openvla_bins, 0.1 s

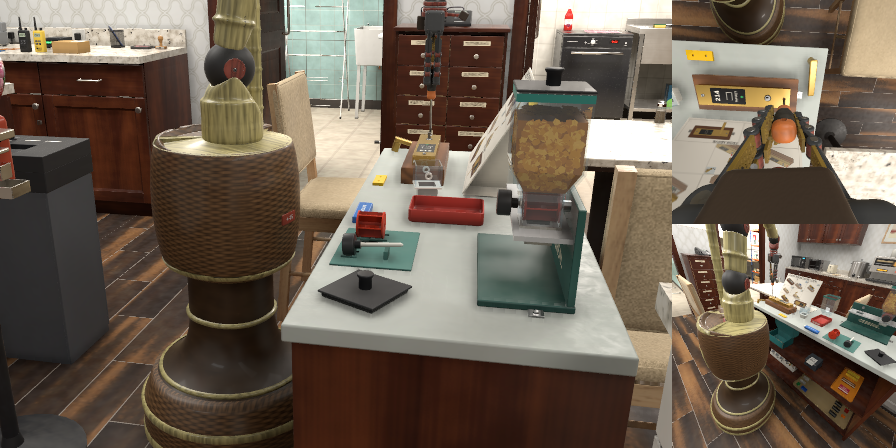R 270 -418 1928, 0 94 33, 11 -33 94, 31. Base. Camera 1241, 0 -94 -33

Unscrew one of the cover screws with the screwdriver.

128 128 128 128 128 128 1 128 128 128
